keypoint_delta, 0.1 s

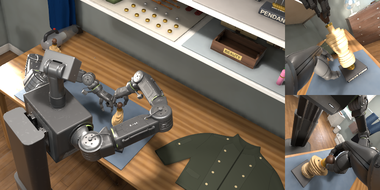R 28 1272 1221, -1 100 0, -100 -1 -3, 24, tips 12 21 104, 20 58 105, 5 58 105, -8 36 47, -18 35 43. L -37 1407 1301, 16 93 -32, -92 27 30, 23, tips 12 -15 104, 13 -64 105, 5 -37 62, -9 -34 55, -18 -34 49. Base. Camera 1596, 8 70 71, 99 -11 0

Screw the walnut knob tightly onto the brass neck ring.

R500501499487499494518500506t502513497i499492498m500495498r500500500l500500500 L500500500500500500500500500t500500500m500500500r500500500l500500499 B500500500
